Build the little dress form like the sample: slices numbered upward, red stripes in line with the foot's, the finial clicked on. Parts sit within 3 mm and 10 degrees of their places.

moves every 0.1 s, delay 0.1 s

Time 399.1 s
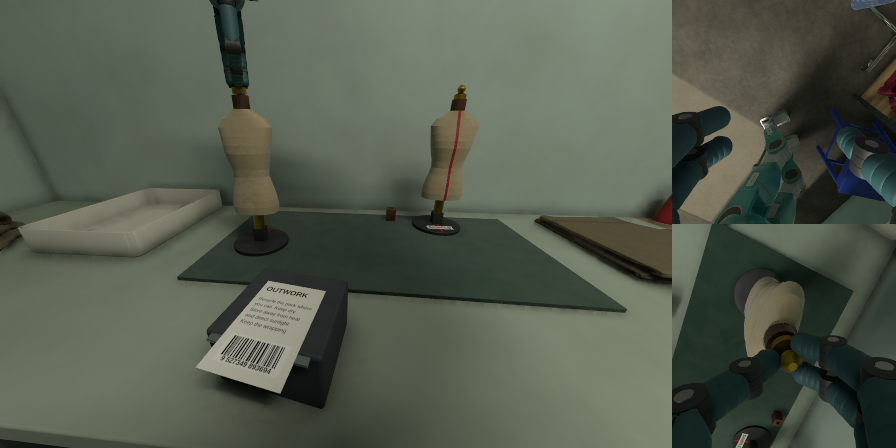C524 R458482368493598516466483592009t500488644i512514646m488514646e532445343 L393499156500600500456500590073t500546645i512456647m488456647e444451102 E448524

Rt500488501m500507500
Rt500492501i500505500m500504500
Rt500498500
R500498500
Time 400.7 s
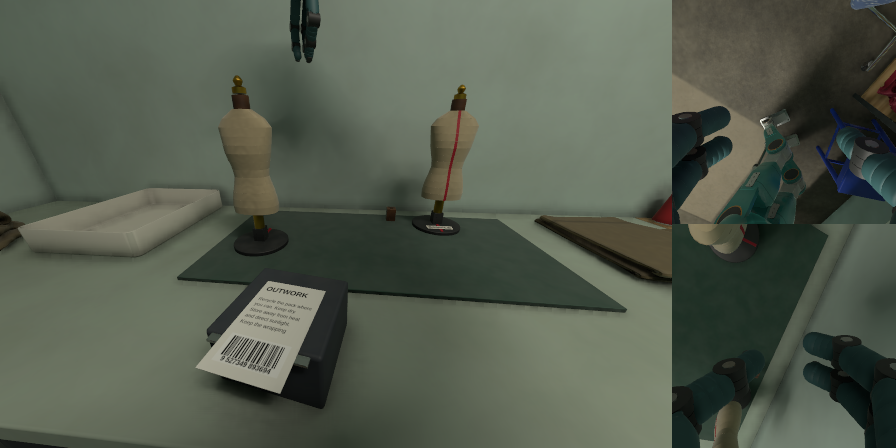C524 R487467392492598516466483592026t500478645i512521647m488521647e546441343 L393499156500600500456500590073t500546645i512456647m488456647e444451102 E448524

hold
hold
hold
hold
hold
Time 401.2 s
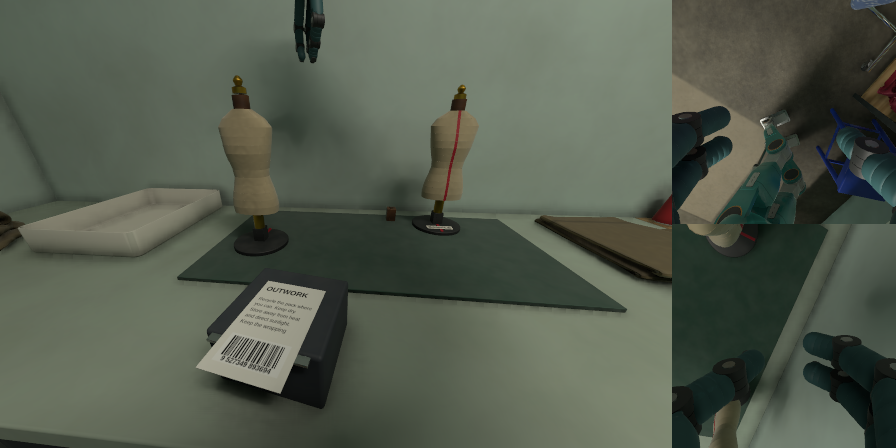C524 R488467392493599516465483592026t500478645i512521647m488521647e546441343 L393499156500600500456500590073t500546645i512456647m488456647e444451102 E448524

hold
hold
R500500501
hold
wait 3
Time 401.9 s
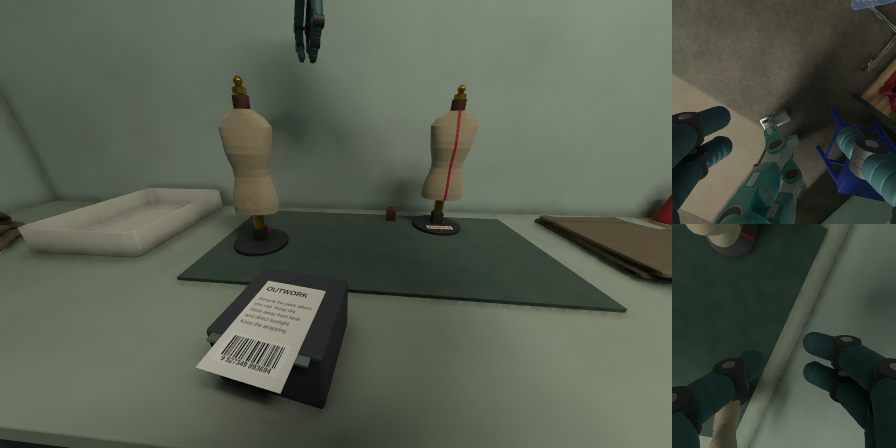C524 R488467392493599516465483592026t500478645i512521647m488521647e546441343 L393499156500600500456500590073t500546645i512456647m488456647e444451102 E448524

hold
hold
hold
hold
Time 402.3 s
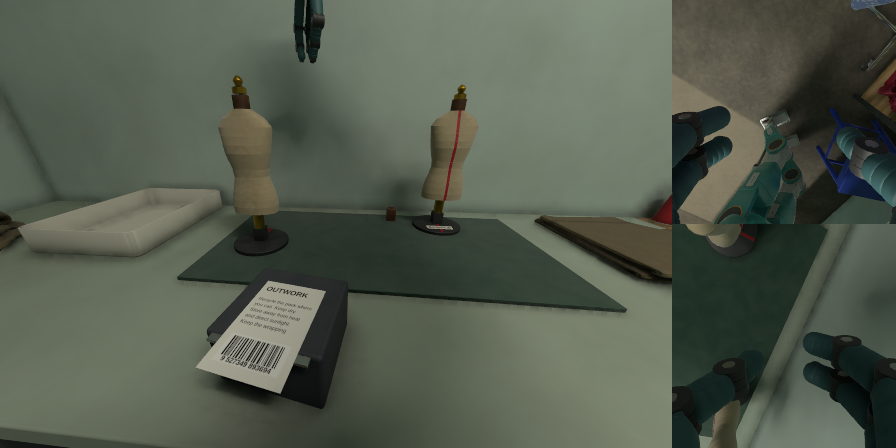C524 R488467392493599516465483592026t500478645i512521647m488521647e546441343 L393499156500600500456500590073t500546645i512456647m488456647e444451102 E448524

done
